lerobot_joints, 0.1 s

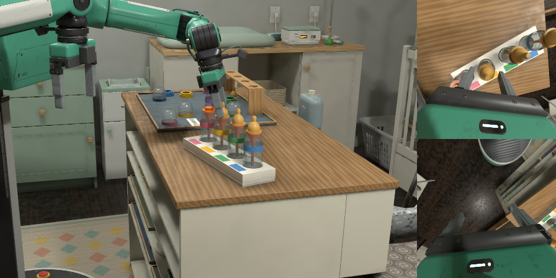R joints 90 65 -80 132 -83 98 -112, 421 -272 1097, 0 0 -100, 0 100 0, 110. L joints 75 36 -80 103 -115 90 75, 618 149 984, 24 5 -97, 17 -99 -1, 56. Torso joints 690. Base. Camera 1116 -1316 1385, -33 90 -30, 94 35 1
{"right_j1.pos": 90.4, "right_j2.pos": 64.6, "right_j3.pos": -80.0, "right_j4.pos": 131.8, "right_j5.pos": -82.9, "right_j6.pos": 97.6, "right_j7.pos": -112.3, "right_grip.pos": 100, "left_j1.pos": 75.3, "left_j2.pos": 36.1, "left_j3.pos": -80.3, "left_j4.pos": 103.4, "left_j5.pos": -115.4, "left_j6.pos": 90.2, "left_j7.pos": 75.0, "left_grip.pos": 51, "t1.pos": 690.2, "forward.pos": 0.0, "left.pos": 0.0, "turn_left.pos": 0.0}

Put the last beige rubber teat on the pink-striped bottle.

{"right_j1.pos": 90.4, "right_j2.pos": 64.6, "right_j3.pos": -80.0, "right_j4.pos": 131.9, "right_j5.pos": -83.0, "right_j6.pos": 97.5, "right_j7.pos": -112.3, "right_grip.pos": 100, "left_j1.pos": 77.0, "left_j2.pos": 36.2, "left_j3.pos": -80.3, "left_j4.pos": 103.8, "left_j5.pos": -113.8, "left_j6.pos": 91.0, "left_j7.pos": 75.2, "left_grip.pos": 51, "t1.pos": 691.0, "forward.pos": 0.0, "left.pos": 0.0, "turn_left.pos": 0.0}
